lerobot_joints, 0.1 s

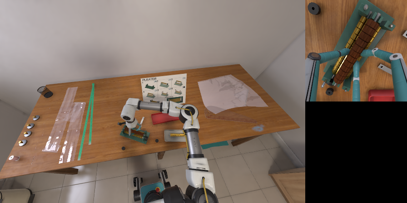R joints 104 17 -96 87 -83 87 -80, 527 57 866, -1 0 -100, 86 -51 -1, 24, tips 0 -23 203, 14 9 199, -14 9 200. Torso joints 249. Camera 165 -19 1762, 57 -12 -82, -20 -98 0
{"j1.pos": 104.2, "j2.pos": 17.2, "j3.pos": -95.7, "j4.pos": 87.5, "j5.pos": -83.3, "j6.pos": 86.8, "j7.pos": -79.9, "grip.pos": 14, "thumb_x.pos": 0.0, "thumb_y.pos": -22.5, "thumb_z.pos": 202.5, "index_x.pos": 14.4, "index_y.pos": 8.9, "index_z.pos": 198.9, "middle_x.pos": -13.9, "middle_y.pos": 8.7, "middle_z.pos": 199.8, "t1.pos": 248.6}

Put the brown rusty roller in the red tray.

{"j1.pos": 105.8, "j2.pos": 17.2, "j3.pos": -94.7, "j4.pos": 87.5, "j5.pos": -82.1, "j6.pos": 88.3, "j7.pos": -79.8, "grip.pos": 6, "thumb_x.pos": 0.0, "thumb_y.pos": -15.0, "thumb_z.pos": 200.6, "index_x.pos": 10.7, "index_y.pos": 2.2, "index_z.pos": 196.9, "middle_x.pos": -10.2, "middle_y.pos": 2.1, "middle_z.pos": 197.7, "t1.pos": 248.7}
